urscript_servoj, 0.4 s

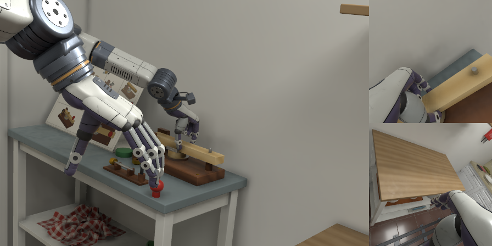R joints -31 118 30 128 -109 52 -112, 488 -282 1161, 0 0 -100, 100 0 0, 96, tips 15 -12 123, 21 106 124, 4 106 125, -13 107 122, -28 104 102. L joints 75 63 -95 71 52 -52 72, 622 554 961, 1 -1 -100, -71 -70 0, 22, tips 14 -20 124, 15 -69 125, 7 -45 62, -10 -43 56, -22 -41 51. Torso joints 812. Base. Camera 562 -963 1409, 3 97 -24, 100 -1 8
servoj([-0.5464, 2.0637, 0.5258, 2.2370, -1.9033, 0.9133, -1.9628]) # right
rq_move(0) # right
set_thumb([0.015, -0.012, 0.123]) # right
set_index([0.021, 0.106, 0.124]) # right
set_middle([0.004, 0.106, 0.125]) # right
set_ring([-0.013, 0.107, 0.122]) # right
set_little([-0.028, 0.104, 0.102]) # right
servoj([1.3030, 1.1027, -1.6593, 1.2458, 0.9136, -0.9007, 1.2618]) # left
rq_move(197) # left
set_thumb([0.014, -0.020, 0.124]) # left
set_index([0.015, -0.069, 0.125]) # left
set_middle([0.007, -0.045, 0.062]) # left
set_ring([-0.010, -0.043, 0.056]) # left
set_little([-0.022, -0.041, 0.051]) # left
set_torso([0.812])
set_base([0.000, 0.000, 0.0000])

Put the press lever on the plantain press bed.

servoj([-0.5451, 2.0620, 0.5252, 2.2382, -1.9039, 0.9141, -1.9631]) # right
servoj([1.3165, 1.1158, -1.6514, 1.2663, 0.9174, -0.9211, 1.2526]) # left
rq_move(173) # left
set_thumb([0.014, -0.013, 0.124]) # left
set_index([0.015, -0.077, 0.125]) # left
set_middle([0.007, -0.044, 0.065]) # left
set_ring([-0.011, -0.042, 0.056]) # left
set_little([-0.022, -0.041, 0.053]) # left
set_base([0.000, 0.000, 0.0005])
